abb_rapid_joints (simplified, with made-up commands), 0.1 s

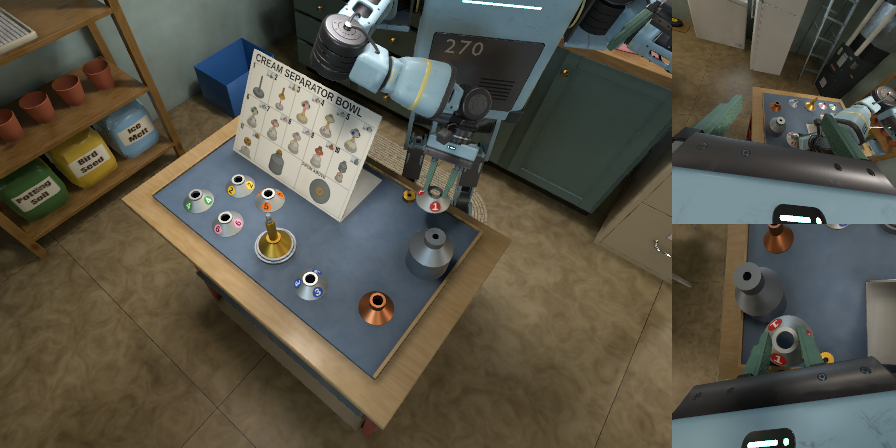R joints 104 18 -111 118 -125 88 123, 424 -69 153, 55 -15 -82, -27 -96 0, 36. L joints 82 54 -26 125 -93 74 30, 421 184 521, 64 -66 -39, -67 -73 13, 110. Torso joints 514. Base. Camera 1064 -186 903, -55 -11 -83, -19 98 0
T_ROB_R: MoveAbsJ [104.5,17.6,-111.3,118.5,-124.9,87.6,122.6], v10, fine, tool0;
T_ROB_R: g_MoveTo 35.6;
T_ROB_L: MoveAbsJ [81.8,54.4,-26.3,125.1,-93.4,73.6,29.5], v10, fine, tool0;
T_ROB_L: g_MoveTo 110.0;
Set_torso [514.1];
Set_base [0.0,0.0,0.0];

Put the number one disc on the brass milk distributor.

T_ROB_R: MoveAbsJ [110.1,24.4,-109.1,124.2,-121.0,87.5,118.1], v300, fine, tool0;
T_ROB_R: g_MoveTo 0.0;
T_ROB_L: MoveAbsJ [82.0,54.4,-26.4,125.1,-93.5,73.8,29.6], v20, fine, tool0;
Set_base [-0.2,-0.1,0.0];
